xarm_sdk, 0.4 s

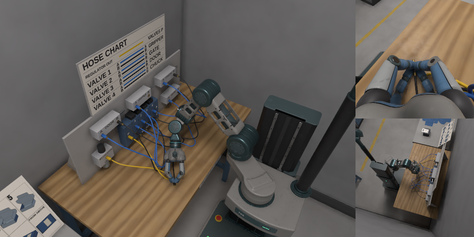R 163 -366 24, 62 37 -70, -6 -86 -51, 9, tips 0 -10 153, 7 0 152, 0 18 157, -18 0 156. Base. Camera 788 41 1146, -62 -39 -69, -54 84 1
arm.set_servo_cartesian([163.4, -365.6, 23.8, -144.1, -30.6, -24.0])
arm.set_gripper_position(48)
arm.move_thumb(0.0, -10.4, 153.1)
arm.move_index(7.1, 0.0, 152.2)
arm.move_middle(0.0, 17.7, 156.7)
arm.move_ring(-18.2, 0.0, 156.4)
base.move(0.0, 0.0, 0.0)

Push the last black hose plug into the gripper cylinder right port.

arm.set_servo_cartesian([164.2, -364.5, 47.0, -143.8, -30.4, -24.2])
arm.set_gripper_position(1)
arm.move_thumb(0.0, 4.6, 143.8)
arm.move_index(-16.2, 0.0, 134.9)
arm.move_middle(0.0, -17.4, 132.7)
arm.move_ring(16.9, 0.0, 133.5)
